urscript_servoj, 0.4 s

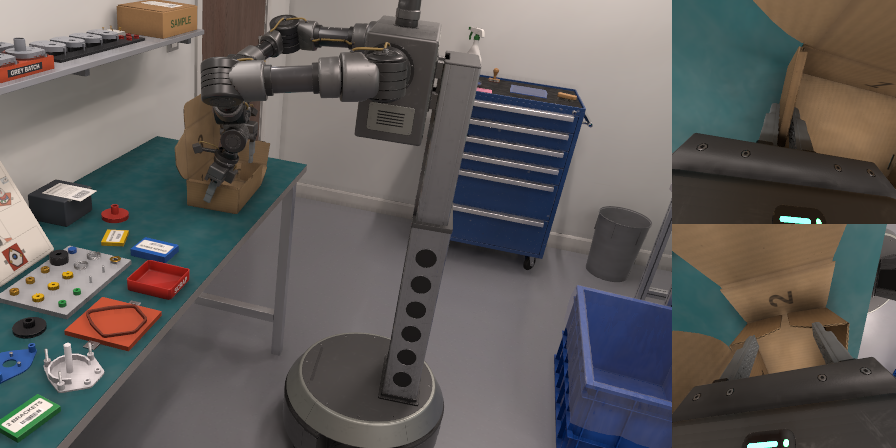R joints 87 10 -110 85 -69 -1 75, 527 -93 89, 0 0 -100, -100 -1 0, 76. L joints 84 16 -120 98 -55 -29 -10, 537 133 40, 35 -1 -94, 0 -100 1, 14. Torso joints 850. Base. Camera -40 1702 791, 11 -89 -44, -98 -17 11
servoj([1.5242, 0.1721, -1.9275, 1.4807, -1.2020, -0.0092, 1.3082]) # right
rq_move(79) # right
servoj([1.4732, 0.2735, -2.1012, 1.7108, -0.9625, -0.5121, -0.1742]) # left
rq_move(223) # left
set_torso([0.850])
set_base([0.000, 0.000, 0.0000])

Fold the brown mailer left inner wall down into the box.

servoj([1.5119, 0.1661, -1.9357, 1.4514, -1.1973, 0.0038, 1.2897]) # right
rq_move(78) # right
servoj([1.4681, 0.2716, -2.1046, 1.6934, -0.9576, -0.5070, -0.1860]) # left
rq_move(225) # left
set_base([0.000, 0.000, 0.0007])
